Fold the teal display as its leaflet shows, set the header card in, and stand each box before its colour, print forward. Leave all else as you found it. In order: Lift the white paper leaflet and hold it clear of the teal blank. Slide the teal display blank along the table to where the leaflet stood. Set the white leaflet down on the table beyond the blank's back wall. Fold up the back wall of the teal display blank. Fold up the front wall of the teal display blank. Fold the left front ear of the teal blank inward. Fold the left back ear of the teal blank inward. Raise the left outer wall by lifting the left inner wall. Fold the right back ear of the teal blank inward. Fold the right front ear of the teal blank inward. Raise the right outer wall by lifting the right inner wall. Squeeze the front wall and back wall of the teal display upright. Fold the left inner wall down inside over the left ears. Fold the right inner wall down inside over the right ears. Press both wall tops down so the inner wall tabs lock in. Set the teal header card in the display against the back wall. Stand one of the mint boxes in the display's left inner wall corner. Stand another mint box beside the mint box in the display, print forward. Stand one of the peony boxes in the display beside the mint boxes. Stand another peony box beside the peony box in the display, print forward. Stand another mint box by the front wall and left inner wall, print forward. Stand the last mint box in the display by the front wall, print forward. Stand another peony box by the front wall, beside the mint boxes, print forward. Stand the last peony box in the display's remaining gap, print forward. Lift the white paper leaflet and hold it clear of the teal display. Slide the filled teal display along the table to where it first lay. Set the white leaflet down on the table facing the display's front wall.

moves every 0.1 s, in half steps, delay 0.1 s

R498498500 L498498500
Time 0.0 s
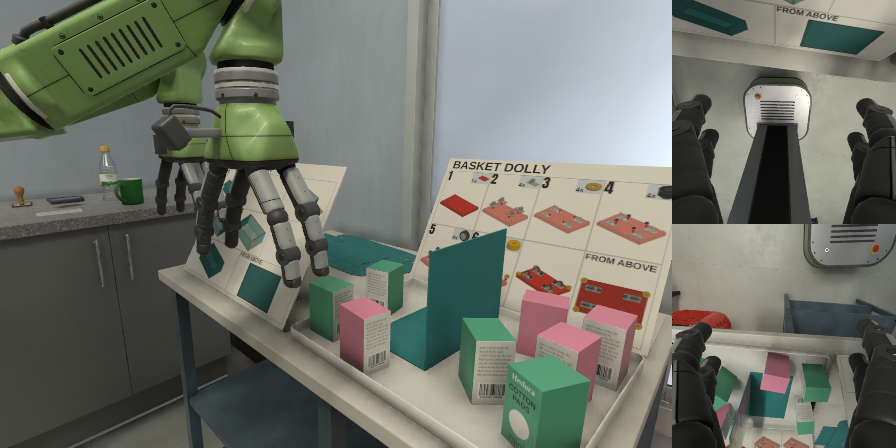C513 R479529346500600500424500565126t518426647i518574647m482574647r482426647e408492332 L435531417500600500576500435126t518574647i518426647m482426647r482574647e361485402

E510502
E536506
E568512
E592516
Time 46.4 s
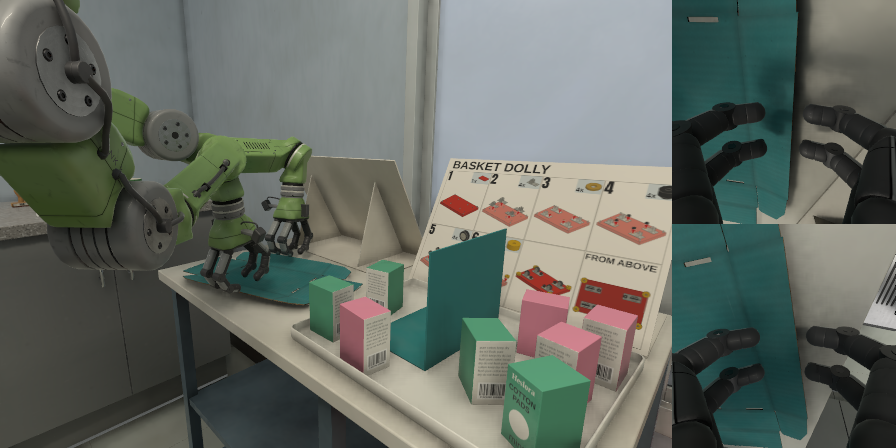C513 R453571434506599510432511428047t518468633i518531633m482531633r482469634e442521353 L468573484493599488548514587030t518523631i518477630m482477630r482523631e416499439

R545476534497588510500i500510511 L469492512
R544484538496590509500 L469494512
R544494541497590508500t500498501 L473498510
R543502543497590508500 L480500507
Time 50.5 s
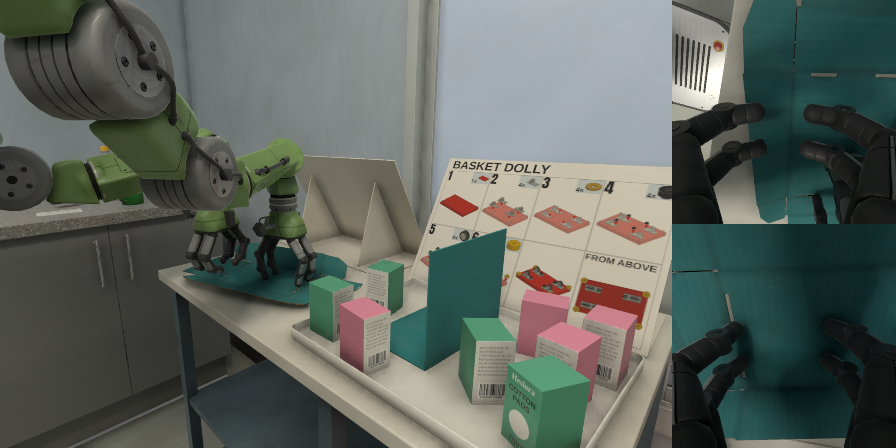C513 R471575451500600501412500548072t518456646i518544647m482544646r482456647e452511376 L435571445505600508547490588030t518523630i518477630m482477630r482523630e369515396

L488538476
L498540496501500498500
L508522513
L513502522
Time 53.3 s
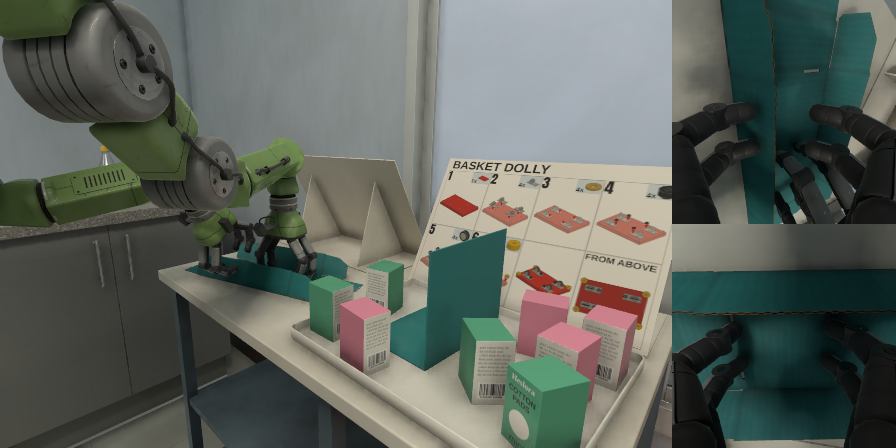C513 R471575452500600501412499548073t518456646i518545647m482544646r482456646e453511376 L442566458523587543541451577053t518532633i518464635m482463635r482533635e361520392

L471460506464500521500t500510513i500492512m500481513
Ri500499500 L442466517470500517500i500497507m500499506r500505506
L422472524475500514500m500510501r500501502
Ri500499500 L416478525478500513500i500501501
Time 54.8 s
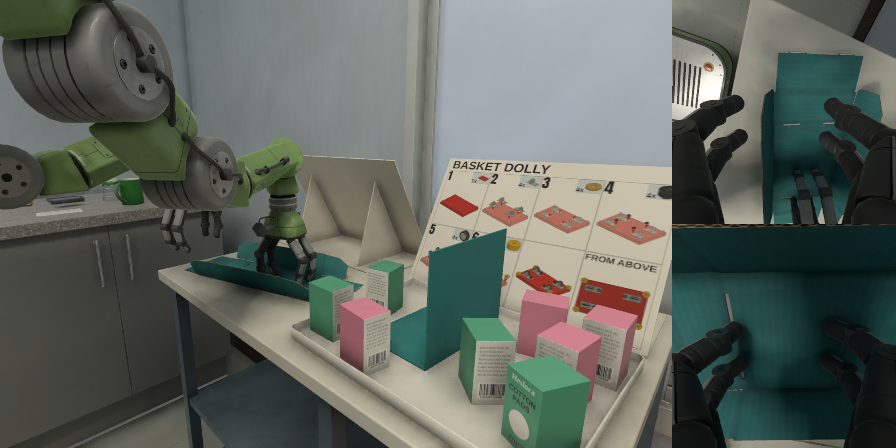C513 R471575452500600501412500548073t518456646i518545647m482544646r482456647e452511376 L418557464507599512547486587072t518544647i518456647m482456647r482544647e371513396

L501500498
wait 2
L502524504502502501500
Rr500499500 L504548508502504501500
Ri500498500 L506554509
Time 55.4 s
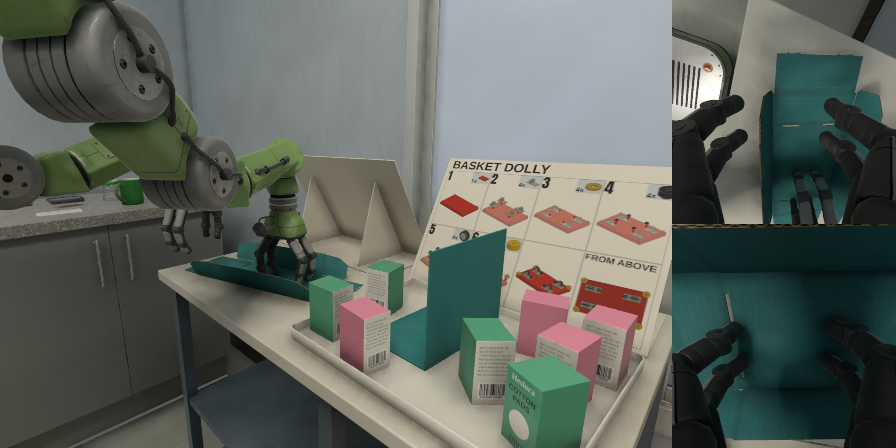C513 R471575452500600501412500548073t518456646i518544647m482544646r482456647e452511376 L419560465507599512548486586072t518544647i518456647m482456647r482544647e371515396

L504542511504500498500
L508516519509500494500
L518488529516500492500
L536474525521500488500
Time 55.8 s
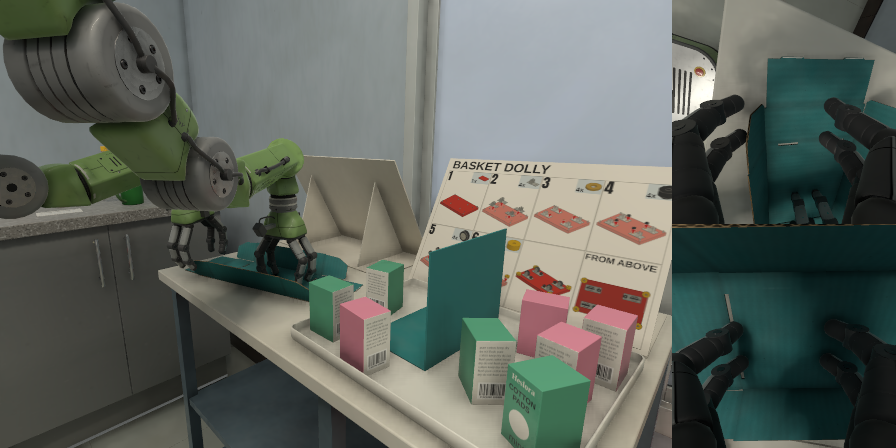C513 R471575452500600501412500548073t518456646i518544646m482544646r482456646e452511376 L421567469509598516548481585072t518544647i518456647m482455647r482544647e371517397

L553472513524500485500
Rr500500501 L563480493517500490500
Ri500497501 L564490475m500502499
L551498466501500498500
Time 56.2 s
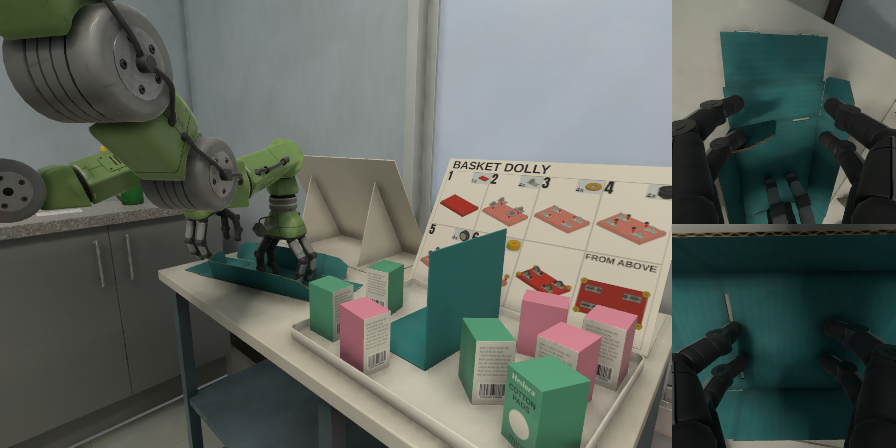C513 R471575452500600501412500548073t518456646i518544646m482544646r482455646e452511376 L432562471516594530547466582072t518544647i518456647m482455647r482544647e371518397

L533506462
L515506474
hold
hold
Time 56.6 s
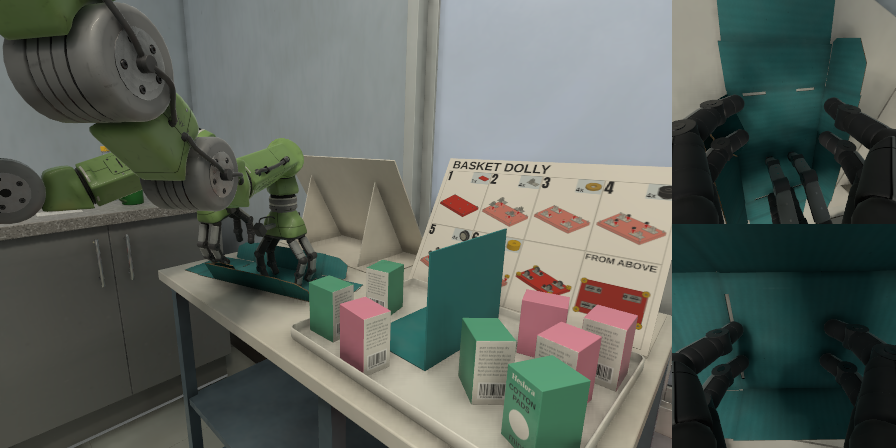C513 R471575452500600501412500548073t518456646i518544647m482544646r482456647e452511376 L439563465516594530546466582072t518544647i518456647m482457646r482544647e371518397

L501500498
L501500498
L490496513m500499501
L478492533497500500500
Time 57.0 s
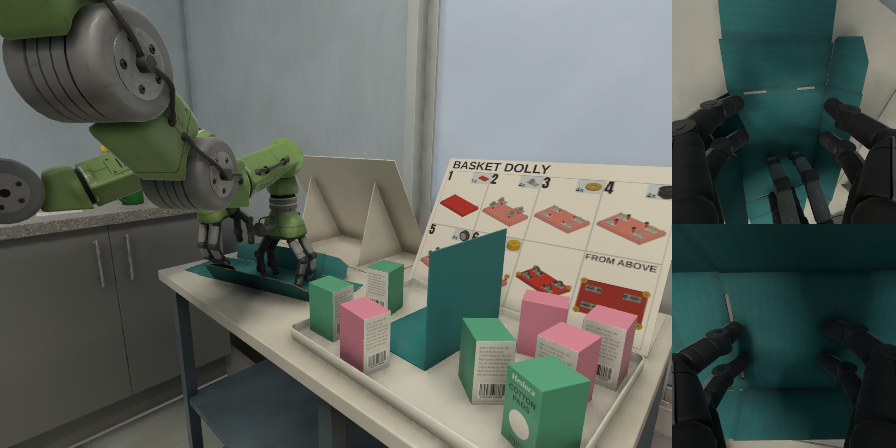C513 R471575452500600501412500548073t518456646i518544647m482544646r482456647e452511376 L438563465516594529546466582072t518544647i518456647m482457646r482544647e371518397

L467488538495500504500
L462484531494500505500
Rr500501500 L468470523491500506500
L479458514490500507500
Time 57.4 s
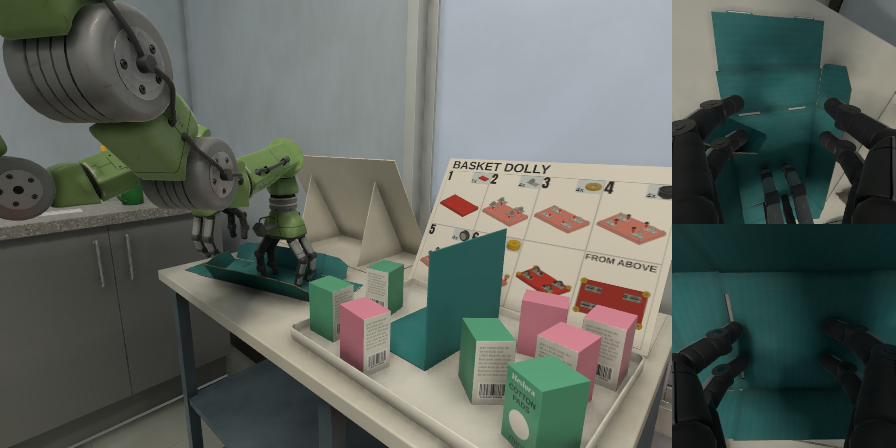C513 R471575452500600501412500548073t518456646i518544647m482544646r482456647e452511376 L431560473514596525547471583072t518544647i518456647m482456647r482544647e374516400

Ri500496500 L494468518486500509500
L506490529480500513500
Rr500501501 L515512549472500517500
L521524566464500521500
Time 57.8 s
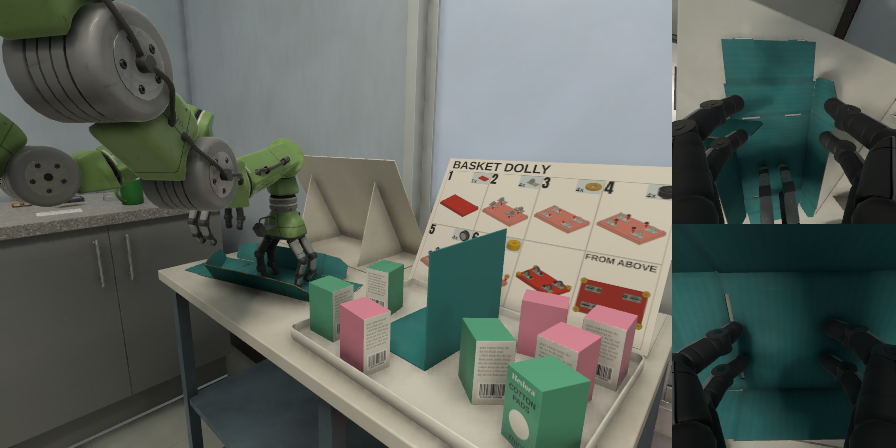C513 R471575452500600501412499548073t518456646i518545646m482544646r482456646e452511376 L430556478507599512549486586072t518544647i518456647m482456647r482544647e383511414

Ri500496501 L517530563466500519500
L512540544474500515500
L503542520484500511500
L496538499494500505500
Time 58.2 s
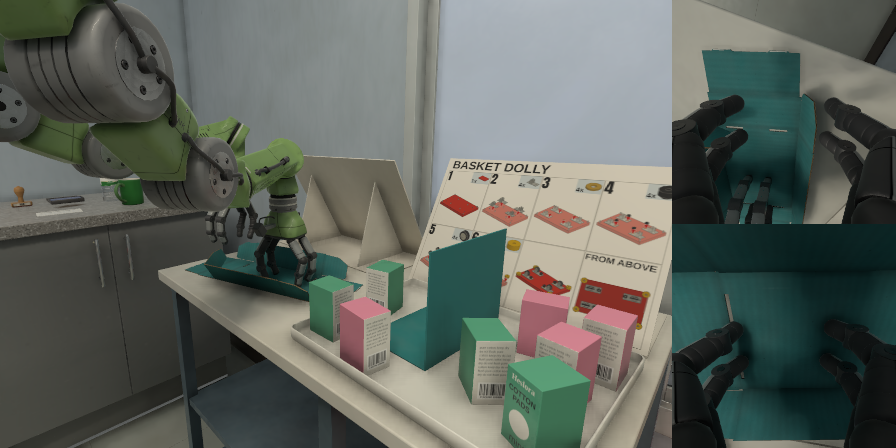C513 R471575452500600501412500548072t518456646i518544646m482544646r482455647e452511376 L433564490493599488549514586072t518544647i518456647m482456647r482544647e395504433

L489518482495498504500
L484492465487498508500
L492478454482500511500
L513476447478500513500
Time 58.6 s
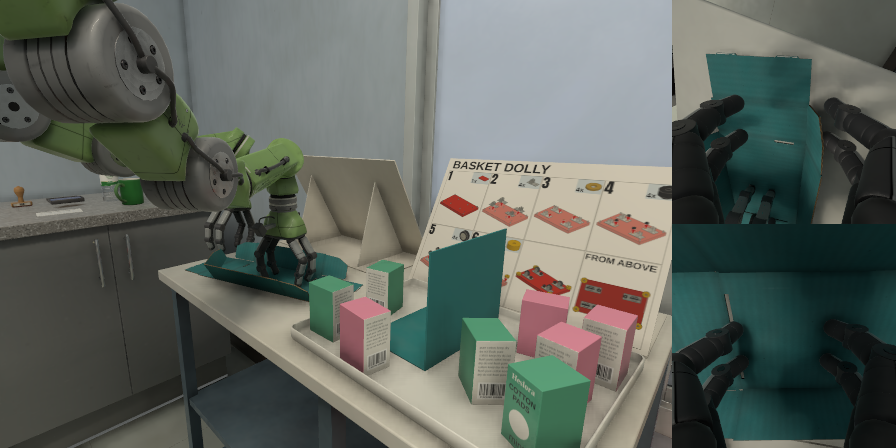C513 R471575452500600501412500548072t518456646i518544647m482544646r482455647e452511376 L430565485489597480547523585072t518544647i518456647m482456647r482545647e395503433

Rr500502500 L533482447483500510500r500499500
L551488453492502504500
L554498468e527490500
L551504486r500499500
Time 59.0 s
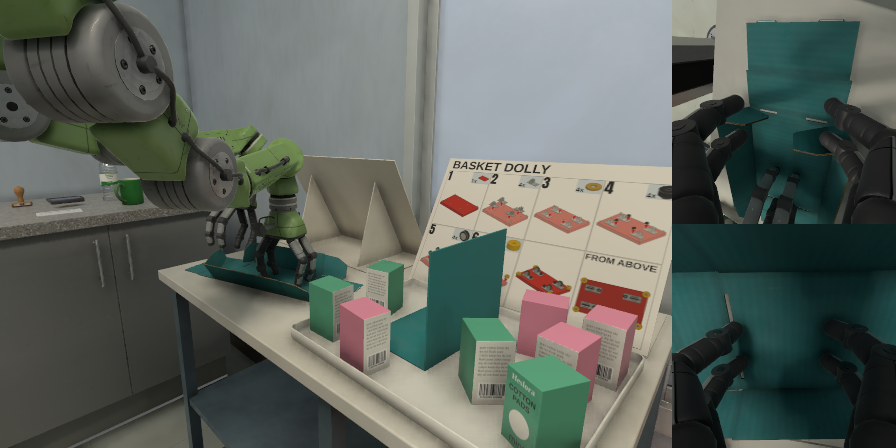C513 R471575452500600501412499548072t518456646i518544647m482544646r482455646e452511376 L438562474483594471546534582072t518544647i518456647m482456647r482544647e401499433

Rr500502501 L534504495r500499500
Ri500496500
Rr500502501 L501500498
hold
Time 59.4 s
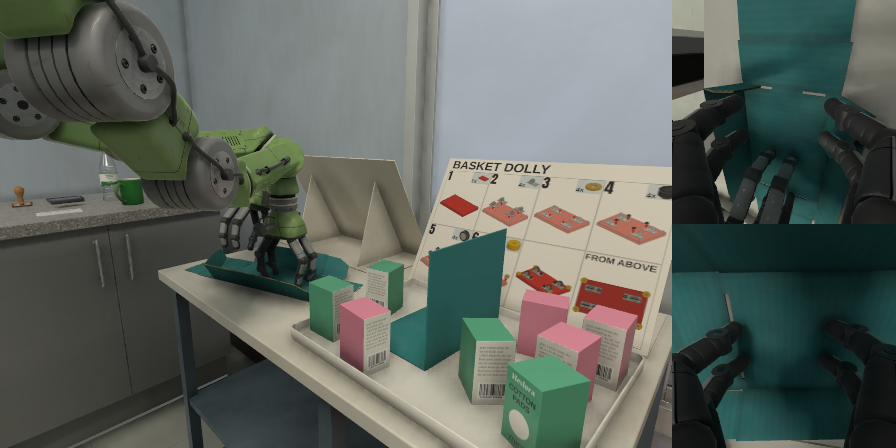C513 R471575452500600501412499548073t518456646i518544647m482544646r482456646e452511376 L444563473483594470547534582072t518544647i518456647m482456647r482543647e403499434

Lt500499499i500501499m500501499r500499498
Rr500503501 L483496500t500494493i500506492m500506492r500494491
L458492499503500500500t500490488i500511485m500511485r500489485
Ri500495501 L448488506507500498500t500489486i500511486m500511486r500490487
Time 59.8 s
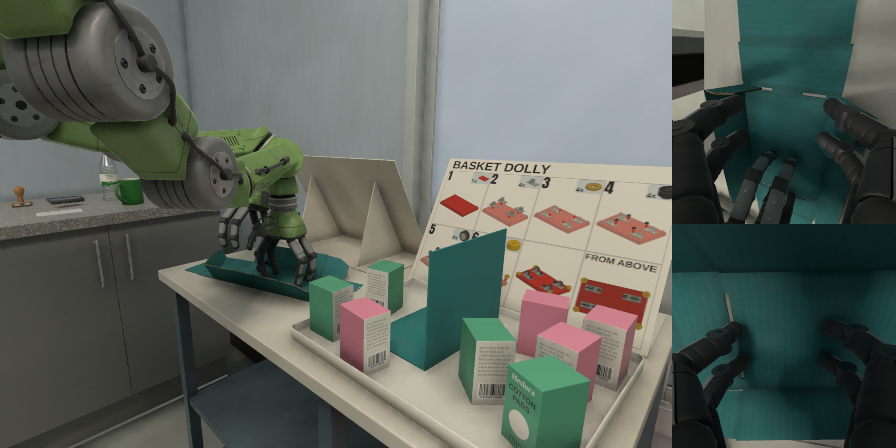C513 R471575452500600501412500548073t518456646i518544646m482544646r482456647e452511376 L441563473483594471547534582062t518539642i518461642m482461642r482538641e400499432

L451484515508500496500t500491491i500510492m500510492r500490493
L462472517509496494500i500510497m500509497r500491498
L476460512511492496500i500503499m500503499r500496499
Rr500503500 L484472505512476501500t500497499i500504499m500504499r500496499
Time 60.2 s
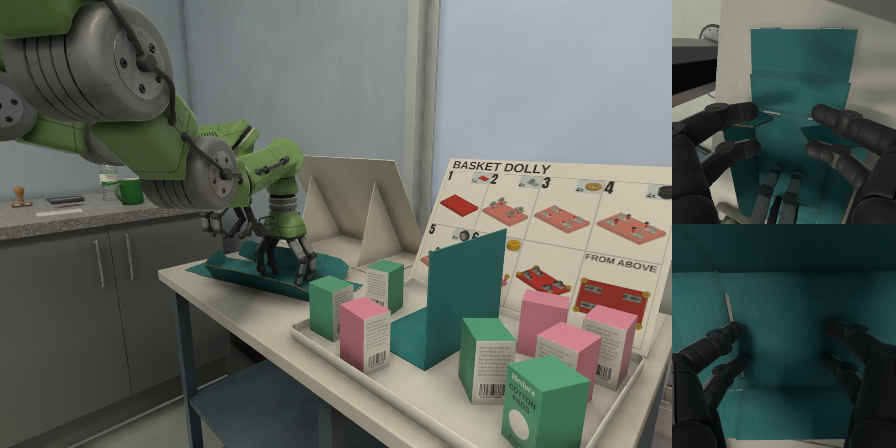C513 R471575452500600501412500548072t518456646i518544647m482544646r482456647e452511376 L431558477488597477546526585038t518528632i518474631m482474631r482525631e393499428

L483500502512456504500t500501501i500502499m500502499r500498499
Ri500495500 L478520503512438504500t500497498i500510497m500510497r500491497
L475528504512428501500t500496499i500501500m500501500r500499500
L475530506512426501500t500495498i500504499m500505499r500496499
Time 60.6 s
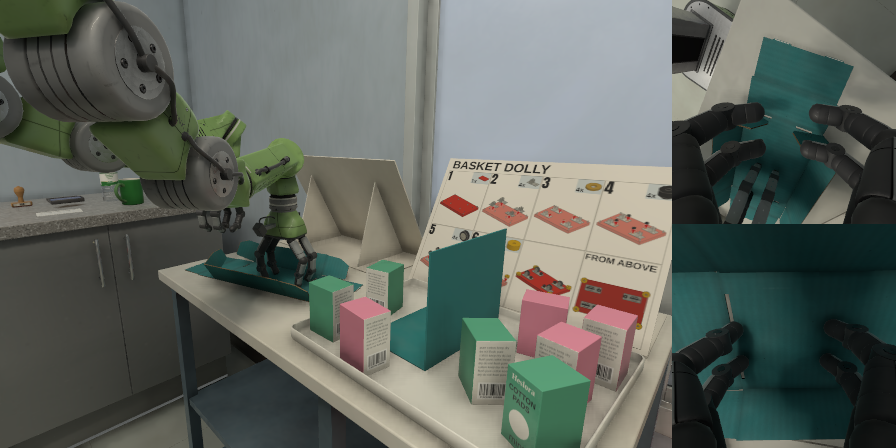C513 R471575452500600501412499548073t518456646i518544647m482544646r482456646e452511376 L427558478494598483511518598030t518526630i518480629m482480629r482520629e388506424

L474530508509424502500t500498500i500497501m500497501r500504501
L476528509507422500500t500499501r500503501
L476528509506424499500m500497501
Rr500504500 L476528509506424499500
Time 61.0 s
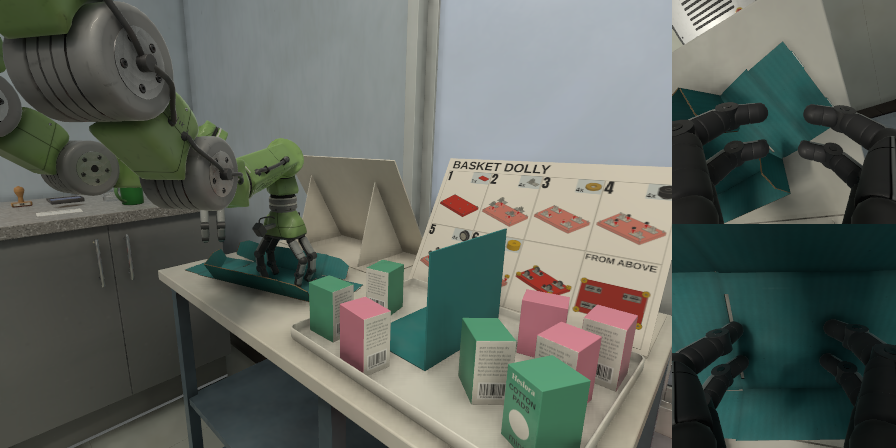C513 R471575452500600501412500548072t518456646i518544646m482544646r482456646e452511376 L421565480502599488455512588029t518523630i518478630m482478630r482522630e384515420

L477528510505424496500
L481524508502436497500
Rr500504501 L485516506500454497500
L492508504501474498500
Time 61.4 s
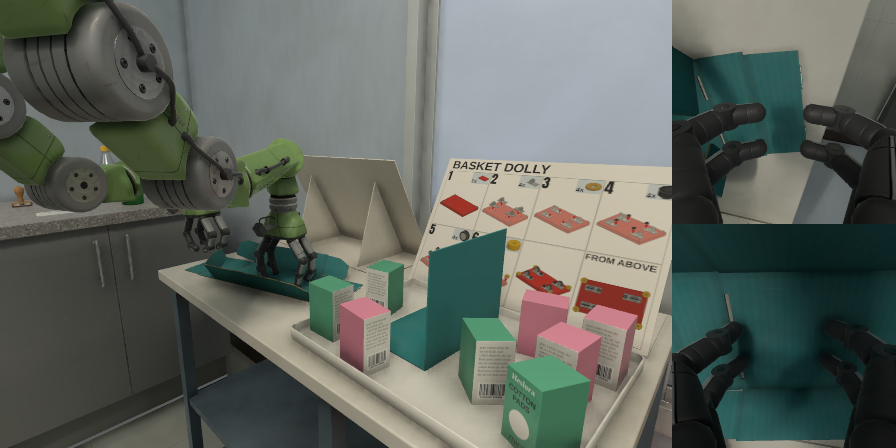C513 R471575452500600501412499548072t518456646i518544646m482544646r482456646e452511376 L417571483509599493417512555029t518523631i518477630m482477630r482523630e380520417

hold
hold
hold
L502512497498500499500
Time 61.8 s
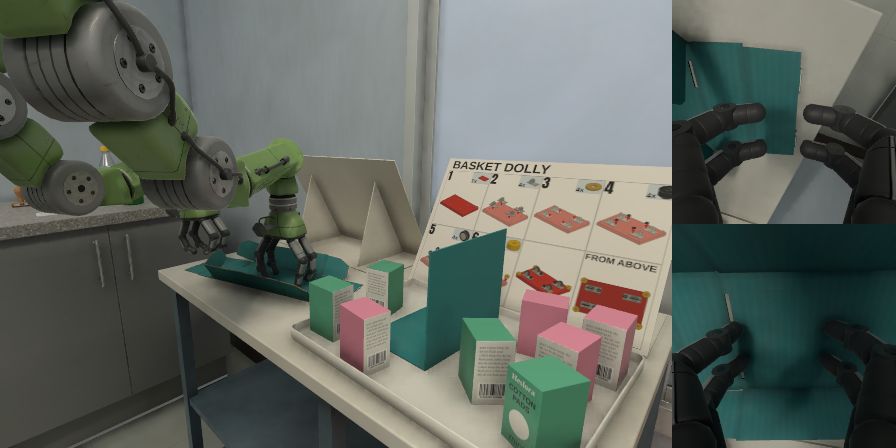C513 R471575452500600501412500548073t518456646i518544646m482544646r482456647e452511376 L416571483510599494414512549029t518523631i518477630m482477630r482523630e380520417

Ri500494501 L505524496498500496500
L505528496
L502526497
L501518496
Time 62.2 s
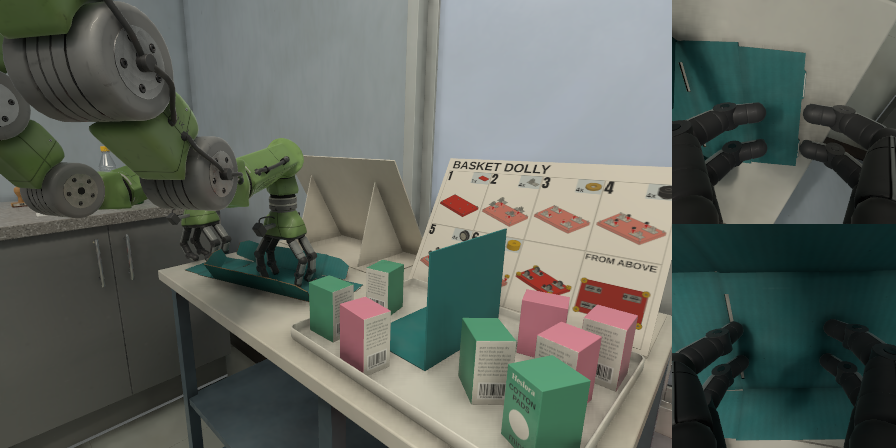C513 R471575452500600501412500548072t518456646i518544647m482544646r482456647e452511376 L417577483512599493414514549029t518523631i518477630m482477630r482523630e380521416

L502510497
L508504493
L512502491
Ri500494500r500505500 L514502491
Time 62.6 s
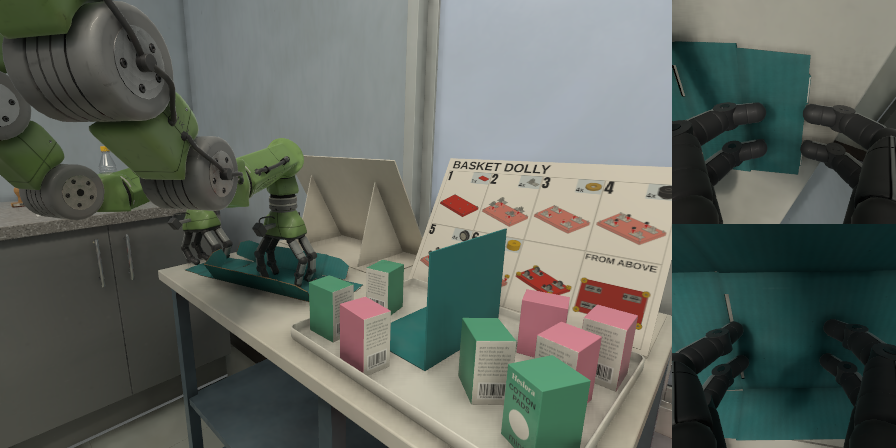C513 R471575452500600501412500548072t518456646i518544647m482544646r482455647e452511376 L418579482512599494414513549030t518524631i518477630m482477630r482525631e380522416

L516500489r500498500
Ri500496500 L512496491r500497500
Ri500499500 L506490495t501498499
Ri500500501 L505482496r500496499
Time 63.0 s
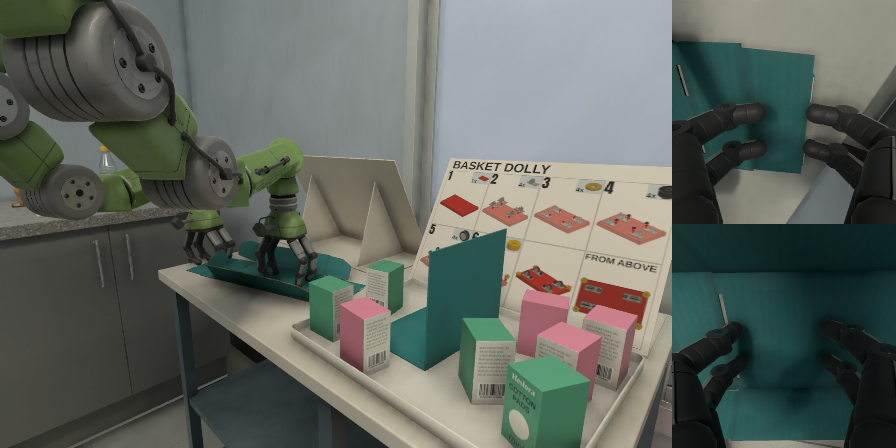C513 R472575451500600501412500548068t518456646i518540646m482544646r482455646e452511376 L420578481512599494414513549032t518525632i518477630m482477630r482526632e380522416

Ri500501501r500507500 L508478493t501496498r500495498
Ri500502501m500501500 L512476491500502503500t500496498r500494498
Ri500504501 L513478490502502507500t500495498
Ri500505501 L517476488504500508500r500493498
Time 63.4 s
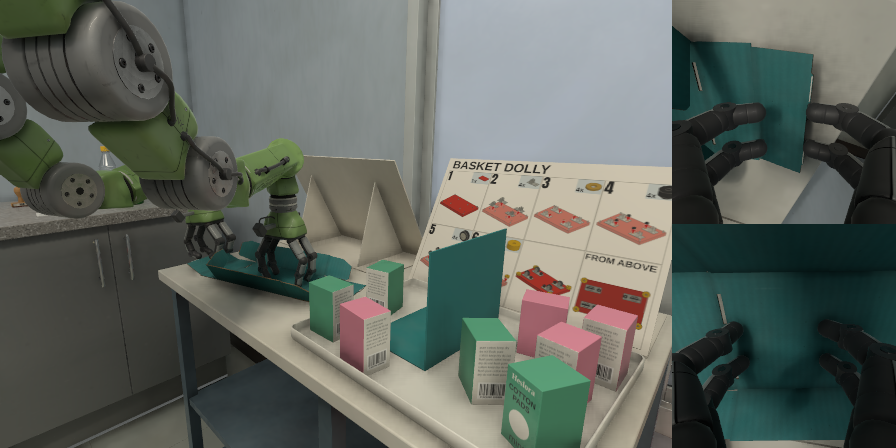C513 R472575451500600501412500548067t518456646i518539646m482543646r482457646e453511376 L421573481509599495414510549031t519524631i518477630m482477630r482525631e381521416

Ri500506501 L517476488504500508500
Ri500507502 L500488497499500502500t500496498
Ri500508502r500504501 L480504510495500494500
Ri500508501r500503501 L472522514494500491500t500498500
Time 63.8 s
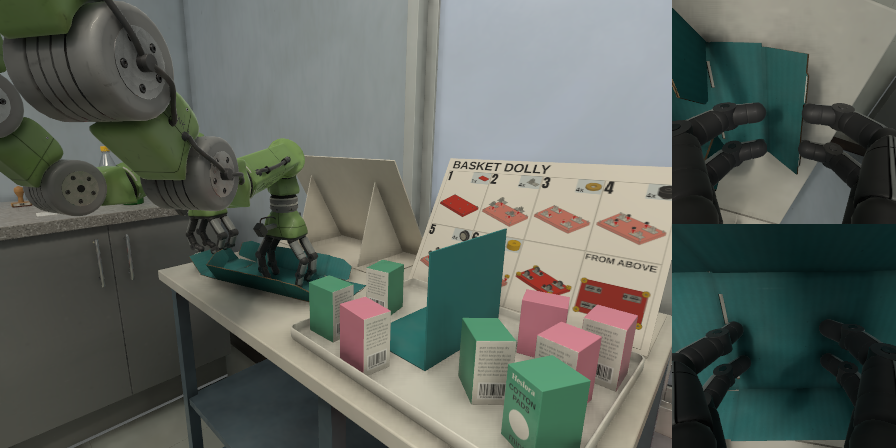C513 R472575451500600501412499548068t518456646i518540647m482544646r482458646e453511376 L421570481508600495414510549027t519521629i518477630m482477630r482520630e381520416

Ri500508501r500502501 L475534514496500492500t499500501r500499500
Ri500509501 L487534508t500502502r500502501
Rr500501500 L501530498t500503501r500503501
Ri500511500 L517516488500500500500r500503501
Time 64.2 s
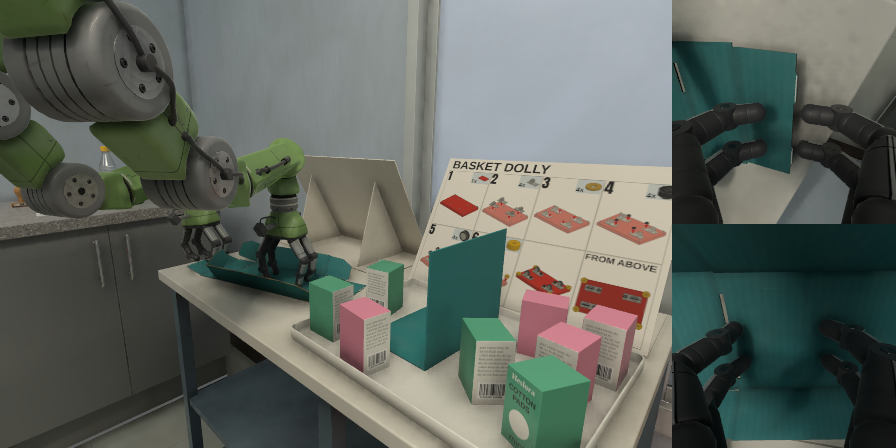C513 R472575451500600501412500548068t518456646i518540647m482544646r482458647e453511376 L418578483512599493414514549028t519522631i518477630m482477630r482521630e380521416

Rr500500501 L526498482
Ri500512500r500500501 L525474484498500496500
Ri500511500 L524454485496500492500
Rr500499500 L525440486494500488500
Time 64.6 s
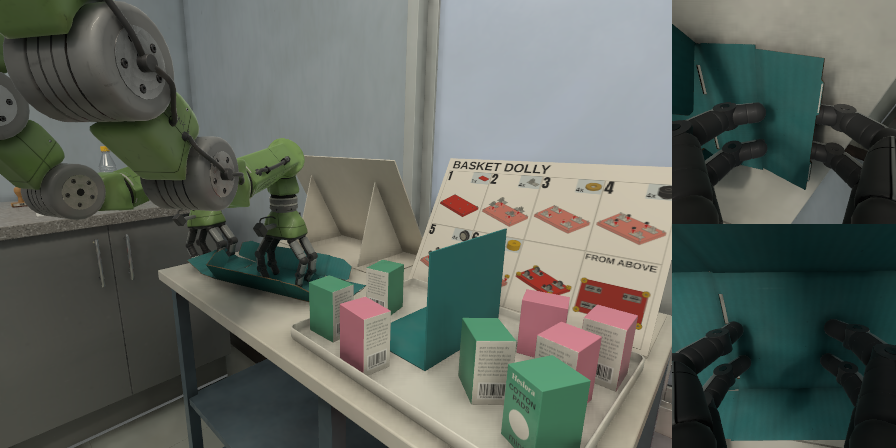C513 R472575451500600501412500548074t518456646i518546646m482544646r482458647e452511376 L423573479515599492414517549030t519523631i518477630m482477630r482523631e381521416

Ri500507501r500499501 L530434483491500486500
L537436478491500486500
Ri500506501m500499500 L546444472492500484500
Ri500505501r500499501 L553456470490500483500
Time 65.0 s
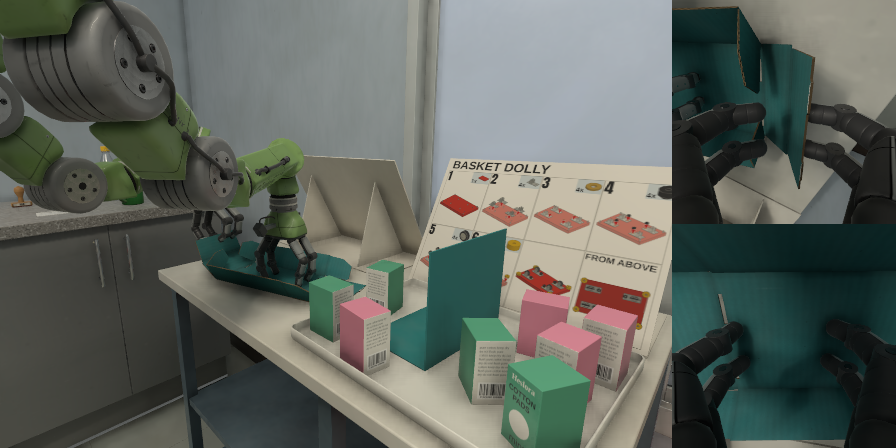C513 R472575451500600501412500548074t518456646i518546647m482544646r482457647e452511376 L432559474526596486417529547030t519523631i518477630m482477630r482523631e382519417

L554468468489500484500
Rr500498500 L553478470491500486500r500500499
Ri500504500 L549490472492500487500
L541500476494500491500
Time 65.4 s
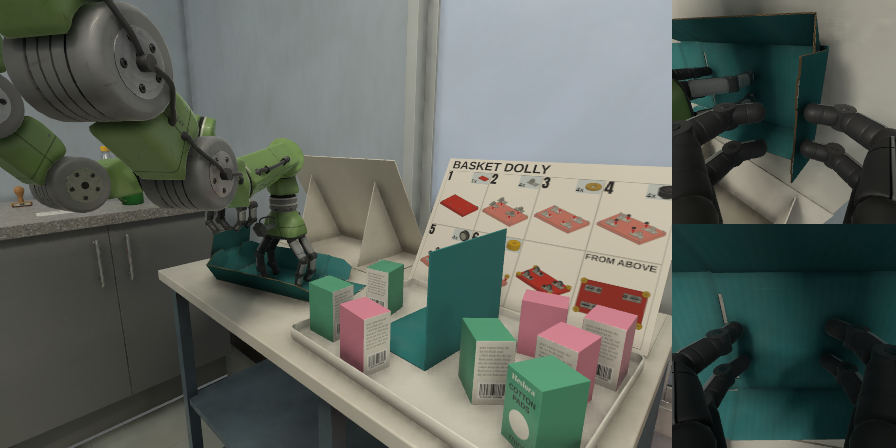C513 R472575451500600501412500548074t518456646i518546647m482544646r482457647e452511376 L444554468536591480421541545030t519523630i518477630m482477630r482523630e383519417

L534510478496500495500
Ri500504501r500498501 L525520484500500500500
Ri500503501 L517528490504500505500
L510532493507500510500
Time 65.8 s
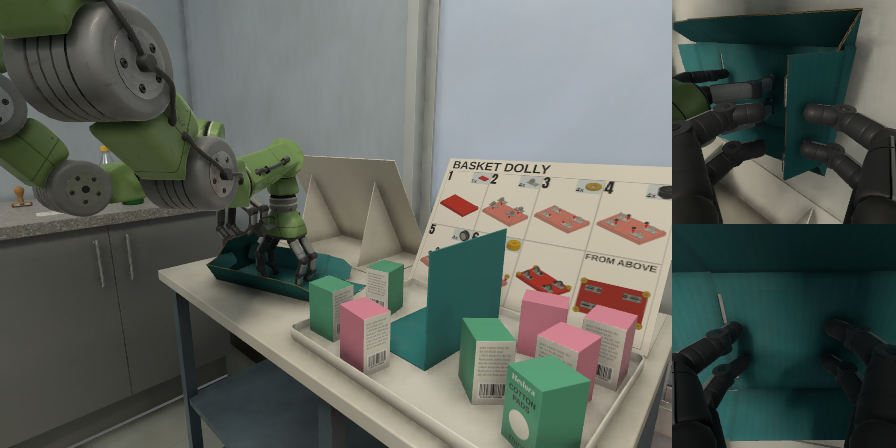C513 R472575451500600501412500548074t518456646i518546647m482544646r482457646e452511376 L450558465535591479421541545030t519523630i518477630m482477630r482523630e385520416

L504530495509500512500r500500501
Ri500503500 L502518497506500509500
Ri500502500 L501506498t499500501
Rr500497500
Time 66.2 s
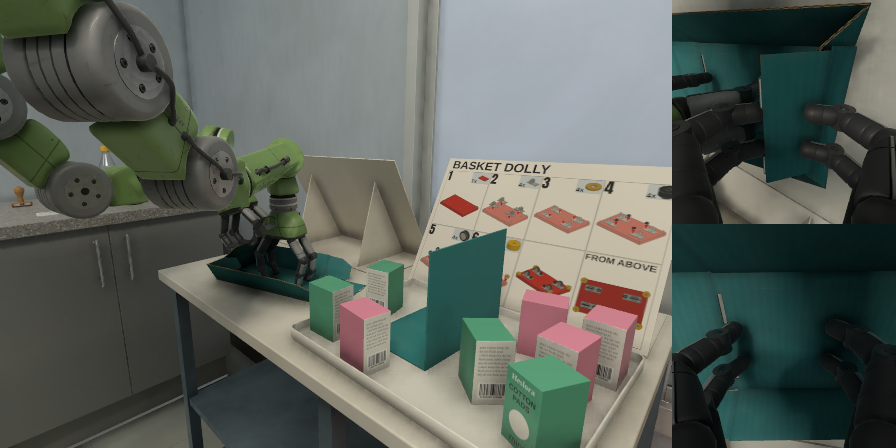C513 R472575451500600501412500548074t518456646i518546646m482544646r482457647e452511376 L450562464529594483418534546030t518523630i518476630m482476631r482522630e386521415

Li500501500
Ri500501501r500497501 Lr500502501
Rr500497501 L496496502500500497500t500506501i500496500m500496500r500507501
Ri500501501 L489480504498500496500t500513503i500489502m500489502r500514503
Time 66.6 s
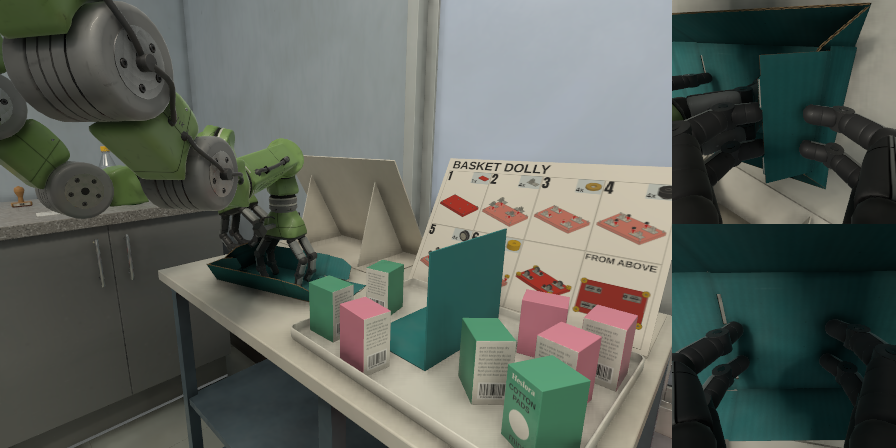C513 R471575451500600501412500548074t518456646i518545646m482544646r482456646e452511376 L450562464530594483418534546032t518524631i518476631m482476631r482524631e385521415

L481464508t500519508i500484509m500484509r500517509
Ri500500501 L471456516502500501500t500524514i500486514m500487514r500513514
L464454521504500505500t501514512i500493511
Re500504497 L459456524508500513500t501501506i500495507m500495507r500504507e502468511
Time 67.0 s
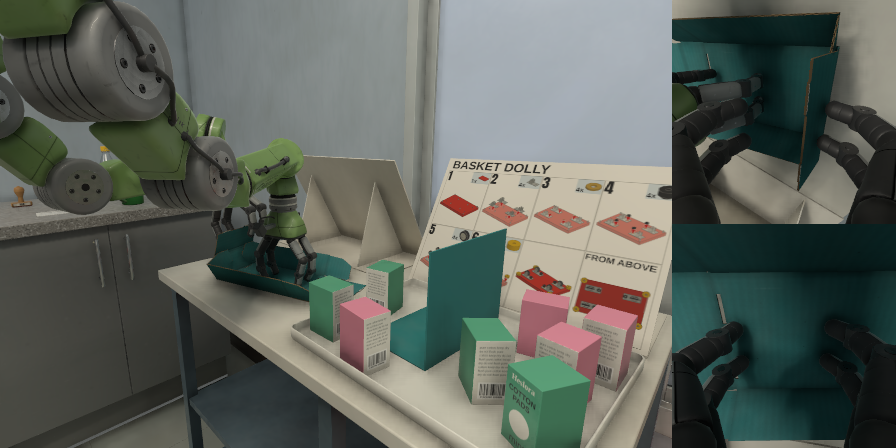C513 R471575452500600501412500548073t518456646i518545647m482544646r482456647e452511376 L444553468530594484418534546075t518550645i518458644m482459644r482543644e385518417

Re500506497 L463464519508500519500t501495502e504462508
Re500506497 L479474512508500519500t500495500r500501501e508468503
R499504492e500506497 L500482500510502517500e512476501
R502482491498496499500e500506497 L522488487510502517500t500499500e518480496
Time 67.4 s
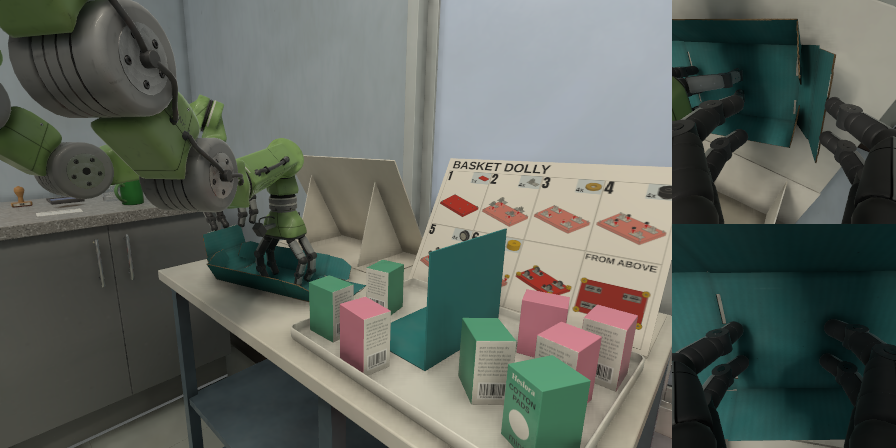C513 R471575451500600501412500548073t518456646i518545647m482544646r482456647e452511376 L439547471517598490415520549072t518544647i518456647m482456647r482544647e386511417

R506460492498484499500 L538496476511500518500
R519444492499458502500i500499499r500501499 L547500468511500518500
R530442490498436503500r500502499 L547508468510500517500
R536446489496426502500 L536524475508500513500
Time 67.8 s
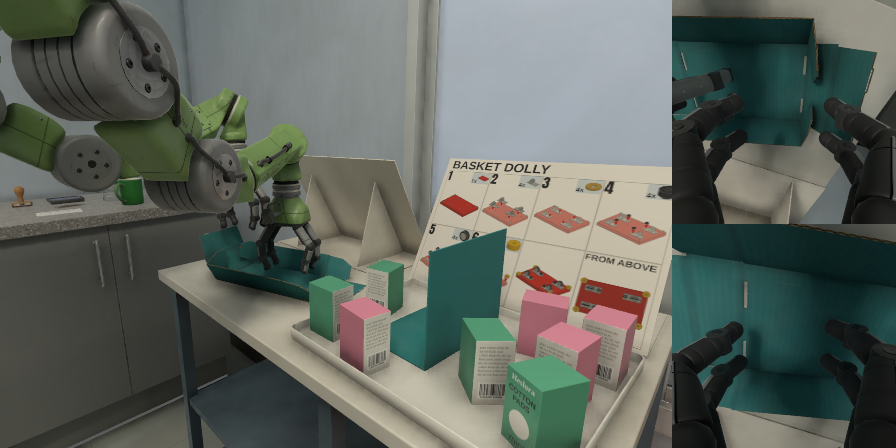C513 R475564450499600500402499521072t518456646i518544647m482544646r482455647e454510376 L448548466503600498413504550072t519544647i518456647m482456647r482544647e392509417

R542456491495424504500 L525544484505500506500
R550472497496422505500 L516564489
R558484503496422505500 L512576491
R561496506496422505500 L509576492
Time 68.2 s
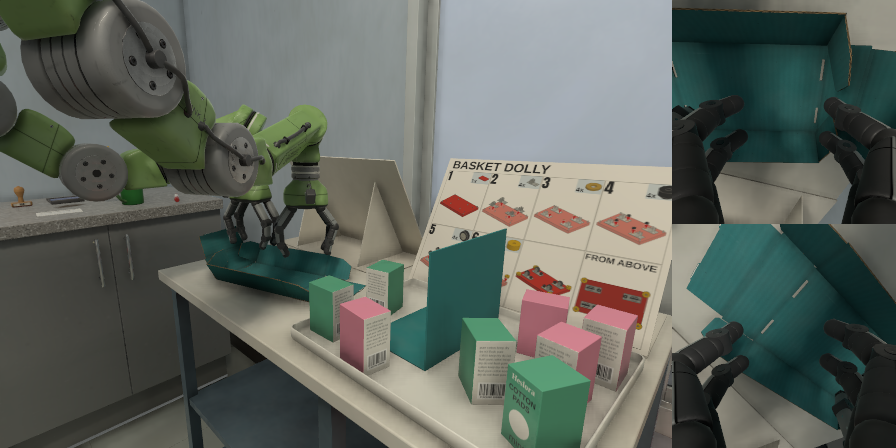C513 R486558449497600496407496464072t518456646i518544646m482544646r482456646e460504380 L452561463499600500413500550072t519544647i518456647m482456647r482544647e394515415

R564500508499422504500 L505566494
R564502505501426506500 L502552497
R555500504501436506500 L500540497
R539500502500454503500 L496528495
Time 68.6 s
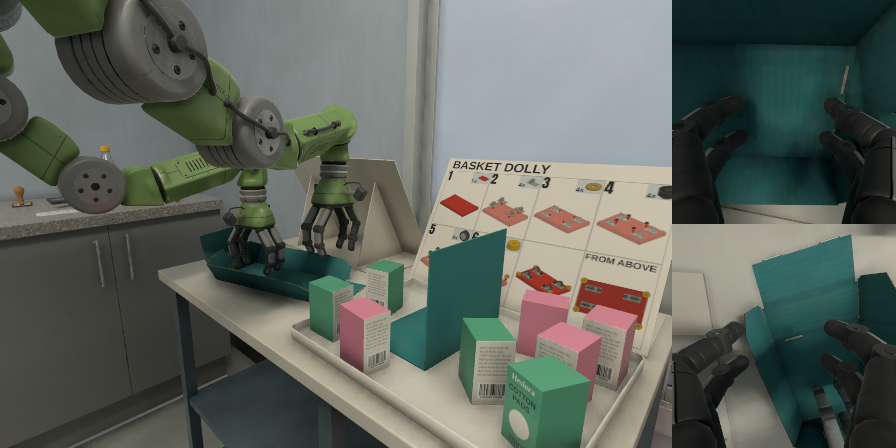C513 R500558451496600493440492420072t518456646i518544646m482544646r482456646e469495386 L453574463500600500413500550072t519544647i518456647m482456647r482544647e393519415

R522500501502472501500 L495518494
Lr500499500
R501500498500498500500
Re500484503 Le500504500
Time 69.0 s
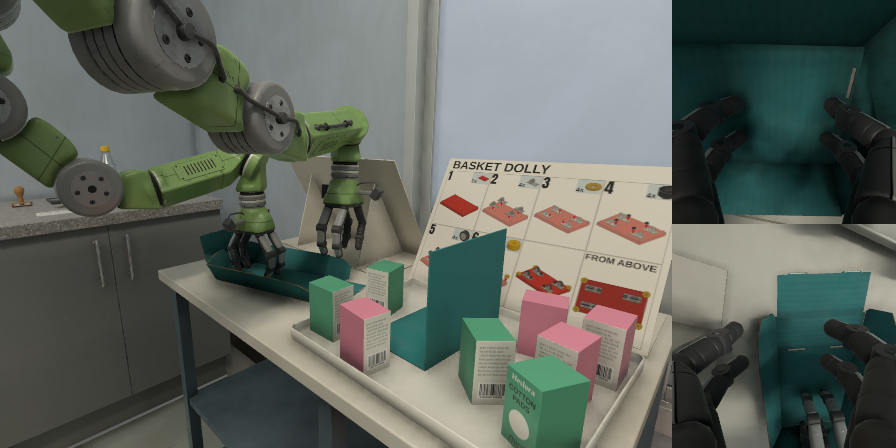C513 R503559451496600492451491413072t518456646i518544646m482544646r482456646e471493387 L453575463501600501413501550072t519544647i518456646m482456647r482545646e392519414

hold
R498498499
Li500501501r500498501
Lt500501500
